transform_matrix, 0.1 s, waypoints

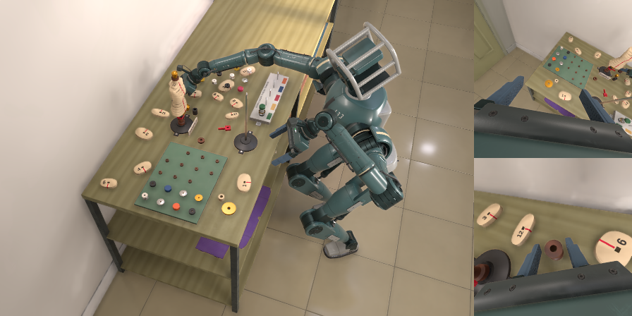R 738 -452 42, 73 0 -68, -1 -100 0, 48. L 432 256 401, 73 -13 -68, -18 -98 0, 110. Base. Camera 742 1203 1585, -12 -61 -78, -98 19 0
right matrix: 0.679 -0.008 0.734 0.738 -0.008 -1.000 -0.004 -0.452 0.734 -0.003 -0.679 0.042; gripper: 0.048
left matrix: 0.665 -0.176 0.726 0.432 -0.117 -0.984 -0.131 0.256 0.738 0.002 -0.675 0.401; gripper: 0.110
base: 0.000 0.000 0.000

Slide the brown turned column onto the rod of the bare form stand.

right matrix: 0.679 -0.008 0.734 0.738 -0.008 -1.000 -0.004 -0.452 0.734 -0.003 -0.679 0.043; gripper: 0.000
